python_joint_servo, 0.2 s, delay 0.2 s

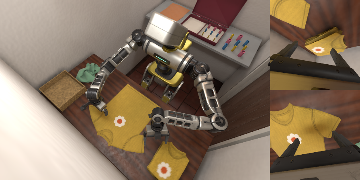R joints 58 17 -39 75 46 -114 34, 535 -160 927, 0 0 -100, 0 -100 0, 110. L joints 80 48 -83 111 -124 99 -79, 483 251 959, 33 33 -88, -67 74 3, 110. Torso joints 419. Base. Camera 695 233 1811, -41 -30 -86, -63 78 3
right.servo_j([1.008, 0.295, -0.684, 1.302, 0.798, -1.985, 0.585])
right.gripper.move(0.110)
left.servo_j([1.394, 0.831, -1.454, 1.929, -2.159, 1.735, -1.372])
left.gripper.move(0.110)
torso.move(0.419)
base.move(0.000, 0.000, 0.000)

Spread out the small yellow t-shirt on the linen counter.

right.servo_j([1.019, 0.294, -0.677, 1.308, 0.801, -2.002, 0.587])
left.servo_j([1.401, 0.831, -1.436, 1.932, -2.148, 1.753, -1.381])
torso.move(0.387)
